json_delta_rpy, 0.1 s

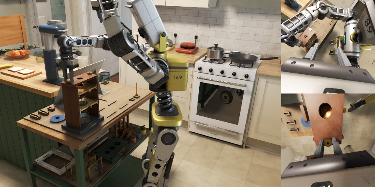R 519 58 329, 0 0 -100, -93 37 0, 27. L 285 120 656, -7 -57 -82, -99 13 0, 60. Base. Camera 130 1378 804, 0 -92 -38, -100 0 1

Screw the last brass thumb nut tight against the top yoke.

{"right": {"rotation": {"roll": 0.0, "pitch": 0.0, "yaw": 0.3}, "grip": 0.34}}
